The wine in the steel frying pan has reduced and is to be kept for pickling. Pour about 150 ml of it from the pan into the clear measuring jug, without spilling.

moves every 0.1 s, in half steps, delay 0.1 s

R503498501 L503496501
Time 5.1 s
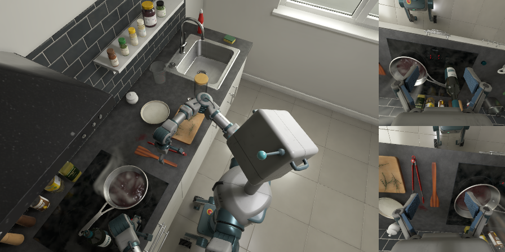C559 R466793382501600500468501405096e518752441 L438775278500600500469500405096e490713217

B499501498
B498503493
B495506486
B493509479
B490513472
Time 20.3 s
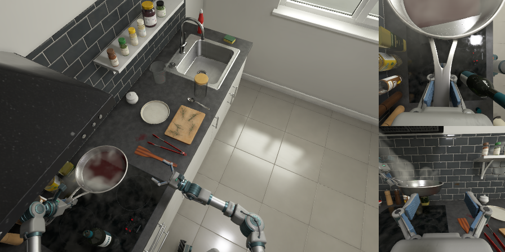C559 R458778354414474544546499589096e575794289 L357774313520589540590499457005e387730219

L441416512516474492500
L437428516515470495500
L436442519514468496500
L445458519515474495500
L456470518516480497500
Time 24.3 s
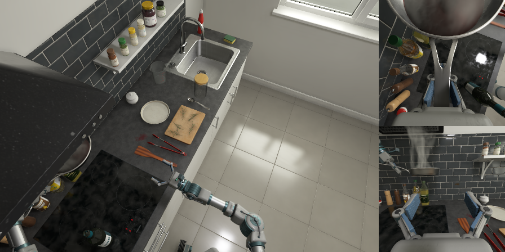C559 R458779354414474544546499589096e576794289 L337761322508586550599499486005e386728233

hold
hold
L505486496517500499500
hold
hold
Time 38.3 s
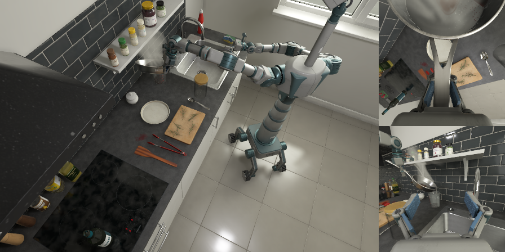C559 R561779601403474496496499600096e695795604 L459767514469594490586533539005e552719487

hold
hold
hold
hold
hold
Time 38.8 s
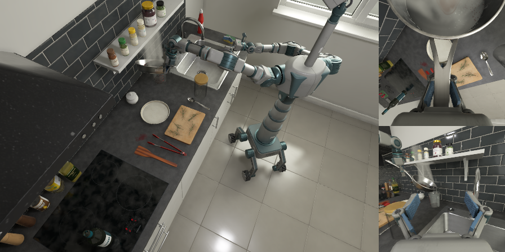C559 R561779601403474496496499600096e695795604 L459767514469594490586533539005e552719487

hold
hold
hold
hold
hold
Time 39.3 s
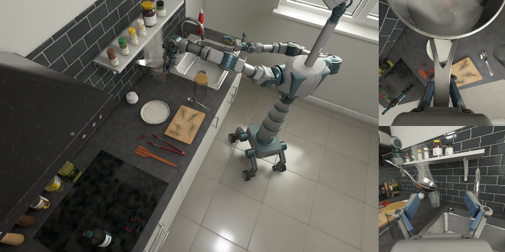C559 R561779601403474496496499600096e695795604 L459767514469594490586533539005e552719487

hold
hold
hold
hold
hold
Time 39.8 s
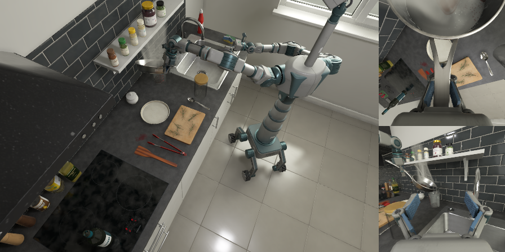C559 R561779601403474496496499600096e695795604 L459767514469594490586533539005e552719487

hold
hold
hold
hold
hold
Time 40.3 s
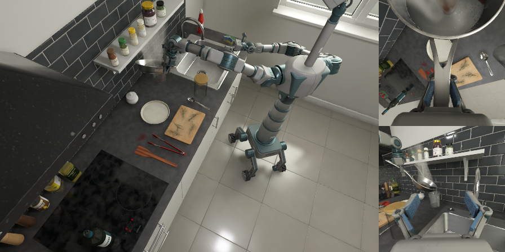C559 R561779601403474496496499600096e695795604 L459767514469594490586533539005e552719487

hold
hold
hold
hold
hold
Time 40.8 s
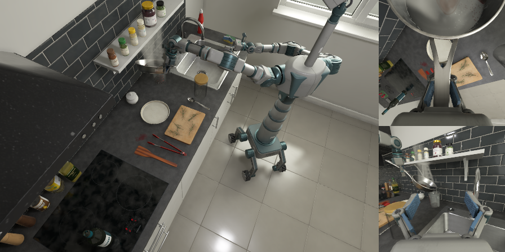C559 R561779601403474496496499600096e695795604 L459767514469594490586533539005e552719487

hold
hold
hold
hold
hold
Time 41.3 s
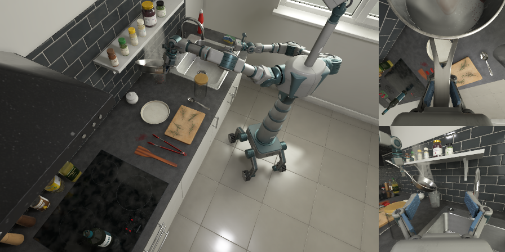C559 R561779601403474496496499600096e695795604 L459767514469594490586533539005e552719487

hold
hold
Re490478493 L507482501508500507500e486496517
L507478506504500509500e487494524
Re490486492 L507474510501498511500e485498520
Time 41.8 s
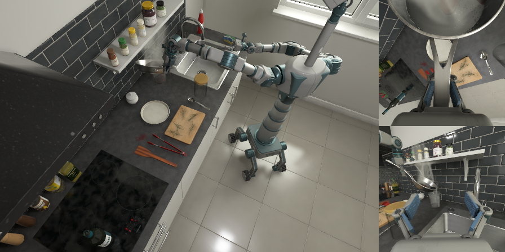C559 R560778601404474496496499600096e695793605 L459766515469594488586533538005e553717491

L508472512502498510500e483502516
L509468511504502509500e485502516
Re489490490 L509472511503502512500e487502515
L509470511499500512500e486498522
L509470516501500511500e485500525
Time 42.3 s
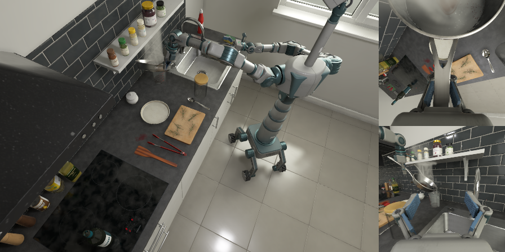C559 R560778601404474496496499600096e695793605 L460762518467592479585538536005e553715497

L510472517500502509500e483504525
L509470516501502511500e485500525
Re491486489 L509472516501500511500e485500525
L509474516501500511500e483502525
Re491488489 L509476514500502509500e484504527
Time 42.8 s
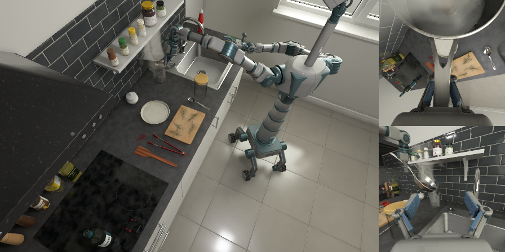C559 R561778601404474496496499600096e695793605 L460757523466590471585542532005e554714504

L509478514500502509500e485506525
L509476511501500511500e486504522
Re491488489 L509482509502500510500e485504516
Le483504510
L506486499e485506507
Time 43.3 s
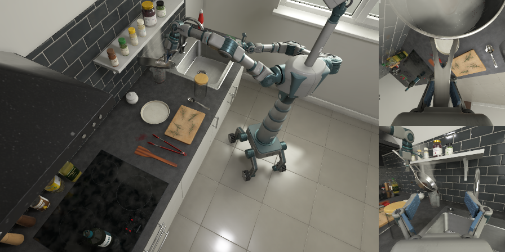C559 R561779602403474496496499600096e695793605 L461755526466588467585544529005e554714509

L507488497e486506502
L508484498506500508500e485506507
hold
hold
L508488498506500508500
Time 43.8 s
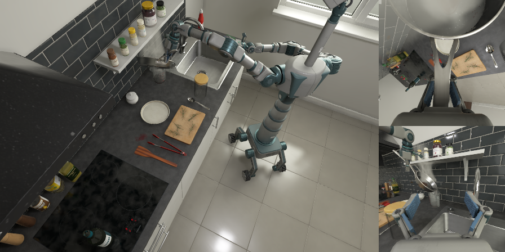C559 R561779602403474496496499600096e695794605 L461755526465587466584545529005e554714509

hold
L506486499505500506500
hold
hold
L506488499506500508500
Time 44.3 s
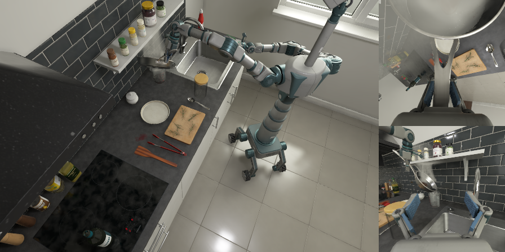C559 R561779602403474496496499600096e695794605 L461755526465587466584545529005e554714509

hold
hold
hold
hold
hold
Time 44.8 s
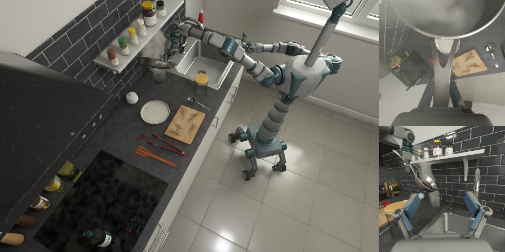C559 R561779602403474496496499600096e695794605 L461755526465587466584545529005e554714509

hold
hold
hold
hold
hold
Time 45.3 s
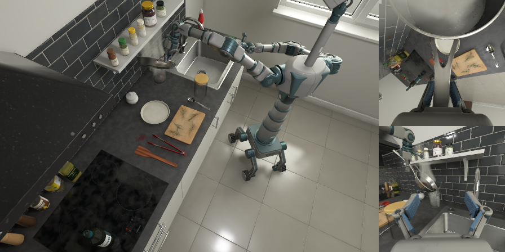C559 R561779602403474496496499600096e695794605 L461755526465587466584545529005e554714509

hold
hold
hold
hold
hold
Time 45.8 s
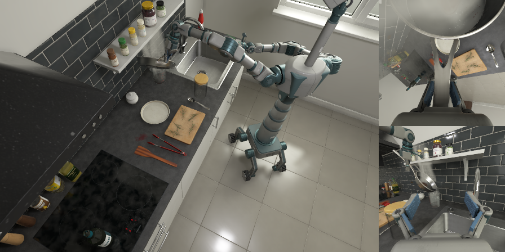C559 R561779602403474496496499600096e695794605 L461755526465587466584545529005e554714509

hold
hold
hold
hold
hold
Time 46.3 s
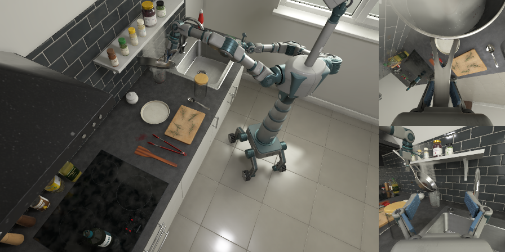C559 R561779601403474496496499600096e695794605 L461755526465587466584545529005e554714509

hold
hold
hold
hold
hold
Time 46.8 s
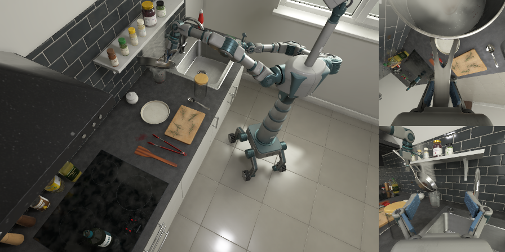C559 R561779601403474496496499600096e695794605 L461755526465587466584545529005e554714509

hold
hold
hold
hold
hold
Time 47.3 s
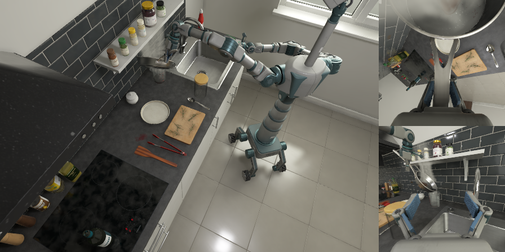C559 R561779601403474496496499600096e695794605 L461755526465587466584545529005e554714509

hold
hold
hold
hold
hold
